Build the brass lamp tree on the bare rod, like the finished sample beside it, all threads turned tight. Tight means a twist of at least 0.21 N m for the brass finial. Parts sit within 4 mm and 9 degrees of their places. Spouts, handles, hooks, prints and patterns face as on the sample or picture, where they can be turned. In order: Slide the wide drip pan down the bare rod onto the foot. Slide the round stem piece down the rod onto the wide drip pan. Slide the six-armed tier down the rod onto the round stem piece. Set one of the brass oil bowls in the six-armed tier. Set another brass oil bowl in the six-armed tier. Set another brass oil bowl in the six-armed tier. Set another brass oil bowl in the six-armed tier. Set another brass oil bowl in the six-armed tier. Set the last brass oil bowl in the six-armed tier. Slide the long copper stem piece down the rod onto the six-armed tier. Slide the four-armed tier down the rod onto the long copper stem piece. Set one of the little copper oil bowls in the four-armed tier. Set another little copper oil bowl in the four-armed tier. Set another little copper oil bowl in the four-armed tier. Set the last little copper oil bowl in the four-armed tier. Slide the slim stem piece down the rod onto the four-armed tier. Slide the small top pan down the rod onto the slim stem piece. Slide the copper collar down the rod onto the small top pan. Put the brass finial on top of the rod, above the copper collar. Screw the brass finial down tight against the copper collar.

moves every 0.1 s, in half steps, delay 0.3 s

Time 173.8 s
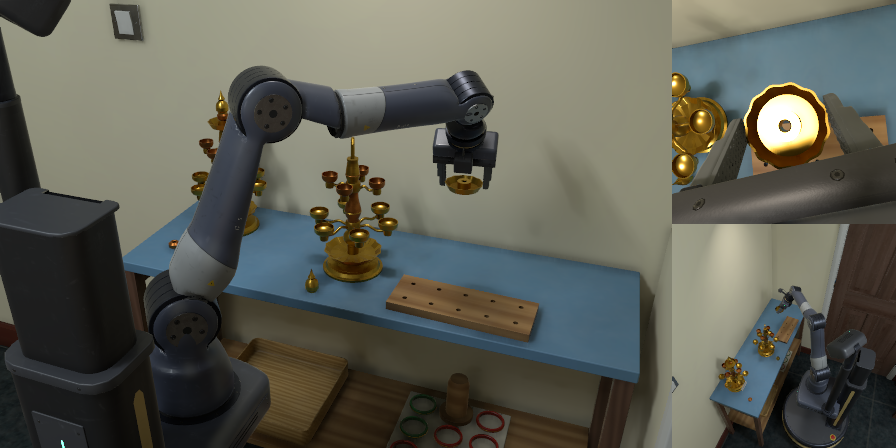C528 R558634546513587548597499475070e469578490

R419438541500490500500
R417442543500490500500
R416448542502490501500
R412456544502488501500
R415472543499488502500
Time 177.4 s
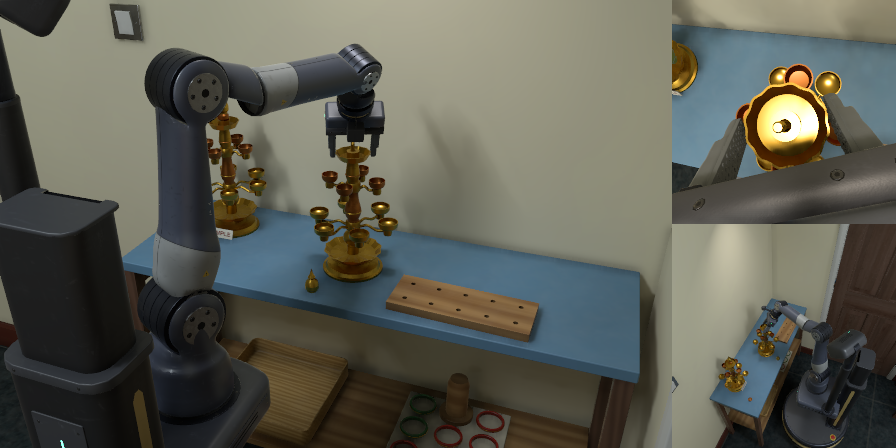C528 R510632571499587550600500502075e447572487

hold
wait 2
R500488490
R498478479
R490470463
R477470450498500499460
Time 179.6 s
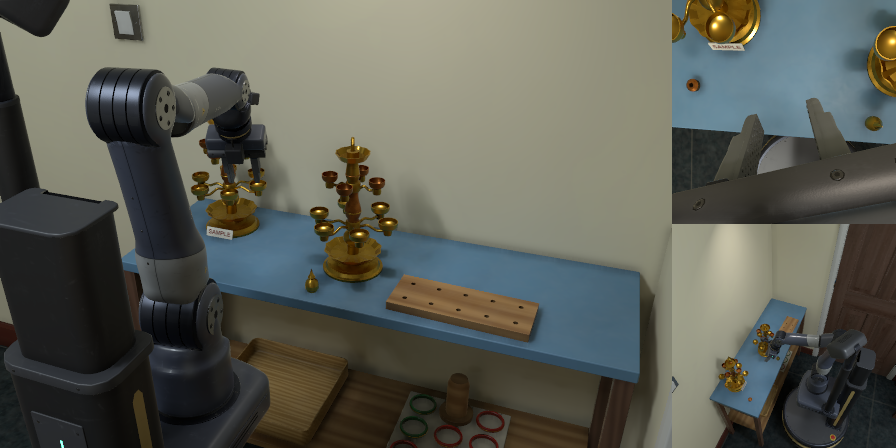C528 R452645569504592538600499493042e434571466

R422558547493502502500
R423560545494502501500
R423564545494500501500
R427568543493500502500
R434572541494502501500
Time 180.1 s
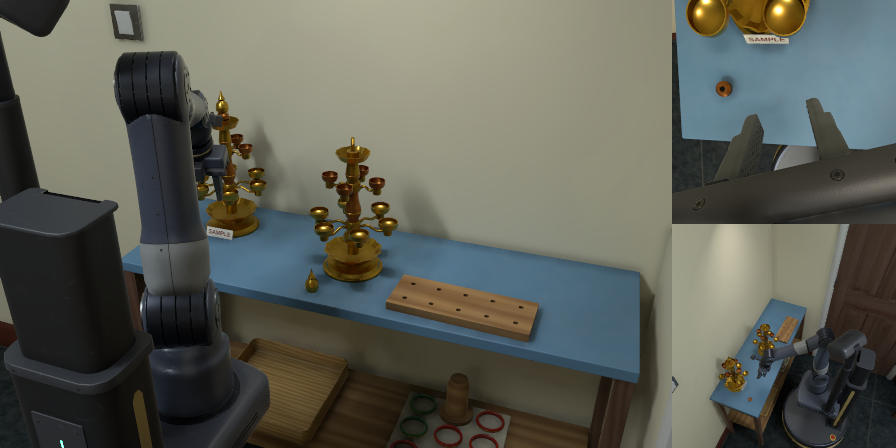C528 R430661582503595532600500491042e436571486

R442572537496502502500
R452568531496500502500
R472554521
R490536510
R499514502
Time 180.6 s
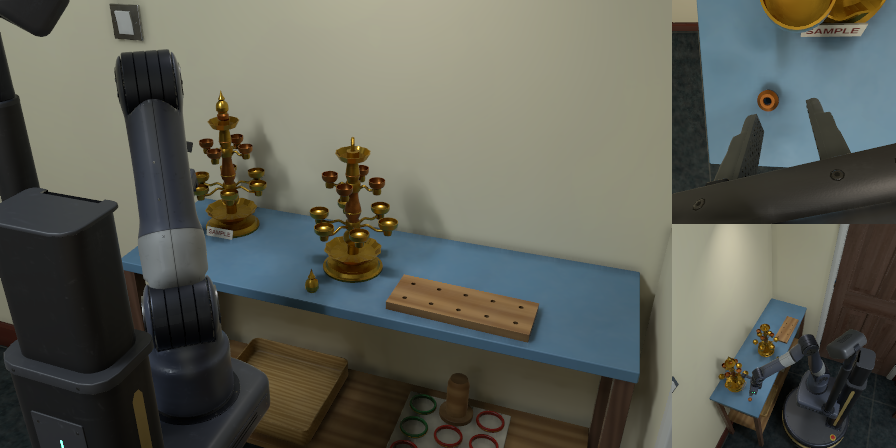C528 R411680593503596527599499489042e428577510

R501502498
hold
hold
hold
hold
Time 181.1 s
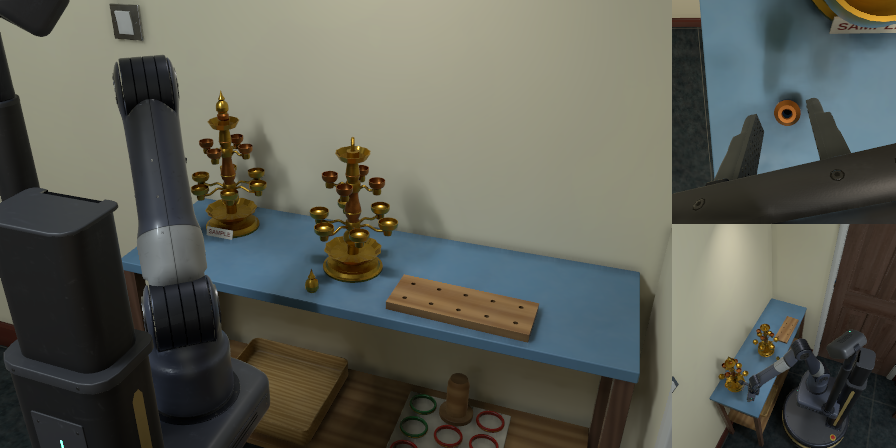C528 R407689597503597526599500490042e425580517

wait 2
R503508500
R503520500
R503532500
R503534500
R501524498
R501510498
hold
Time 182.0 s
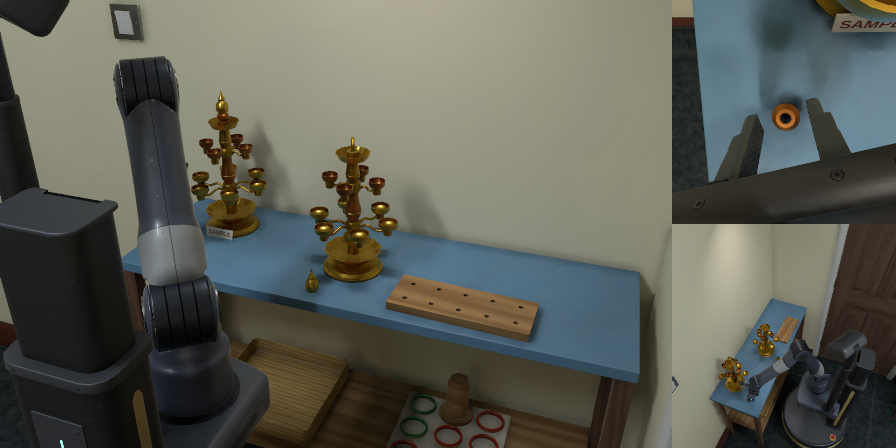C528 R407694597503597526599500490042e424582521

hold
R501498498500500500460
R501498498500500500460
R501498498500500500460
hold
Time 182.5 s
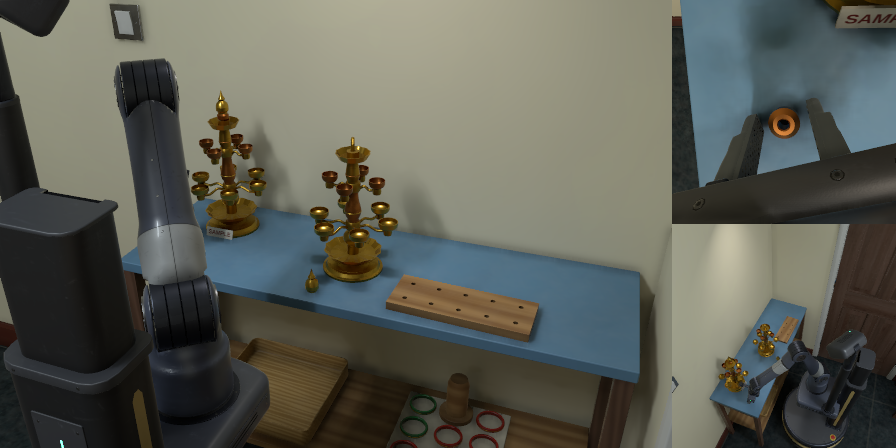C528 R407696597503597526599500490042e423583522

hold
hold
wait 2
R501484498
R504466498
R519442494
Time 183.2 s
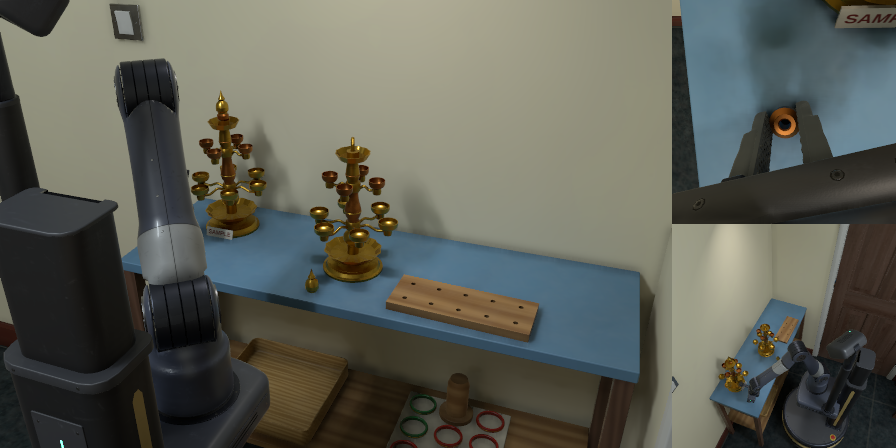C528 R407696597503597526599500490025e423583522

R536422489
R554414485500502500500
R566416482
R574422481
R578424479
